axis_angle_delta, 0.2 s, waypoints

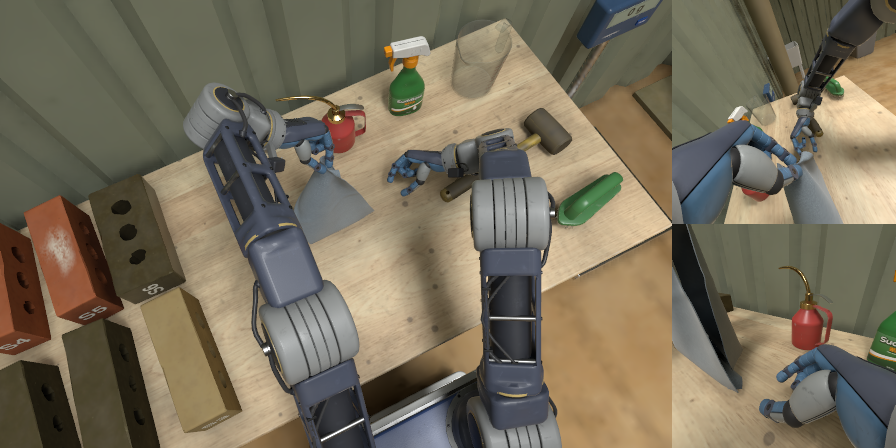R 705 -209 953, -18 74 -65, 97 24 0, 16, tips 12 19 104, 13 59 106, 5 37 62, -8 34 55. L 706 -54 1176, -40 -14 -91, -34 94 0, 0, tips 13 -32 103, 14 -45 104, 5 -38 53, -9 -36 47. Camera 323 61 1908, 35 -11 -93, -43 -90 -6

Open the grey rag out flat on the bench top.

right position: -0.6 2.6 -0.8; rotation: 0.77 0.32 -0.55 2.7; index: 0.0 0.0 0.0; middle: 0.0 0.0 0.0; ring: 0.0 0.1 0.0
left thumb: 0.0 -0.6 -0.2; index: 0.1 0.6 -0.2; middle: 0.0 0.0 0.0; ring: 0.0 0.0 0.0
